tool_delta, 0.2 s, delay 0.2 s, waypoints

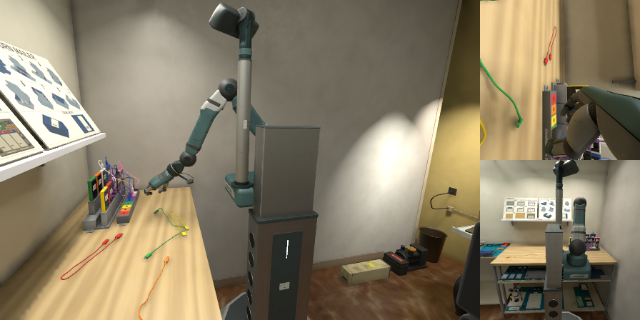R -391 390 1050, -42 79 44, -72 0 -69, 16, tips 17 25 106, 17 69 108, 6 44 74. Base. Camera 501, 1 20 98, 100 -3 0

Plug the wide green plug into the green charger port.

R500500500501500501501t500499501i500500500m500500500 B508500500
